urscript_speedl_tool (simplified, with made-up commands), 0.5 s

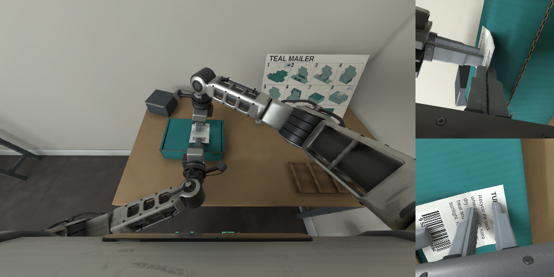R -39 446 374, -13 99 0, 4 0 100, 19. L -35 442 294, 3 27 96, -1 96 -27, 0. Base. Head 0 55. Camera 534, 0 82 57, 100 0 0

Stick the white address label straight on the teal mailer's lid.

right: speedl(in_tool([0.000, 0.000, 0.000, 0.00, 0.00, 0.00]), a=5)
right: rq_move(211)
left: speedl(in_tool([0.000, -0.006, 0.000, 0.00, 0.00, 0.00]), a=5)
left: rq_move(225)
set_base([0.000, 0.000, 0.000])
set_head([0.00, 0.00])
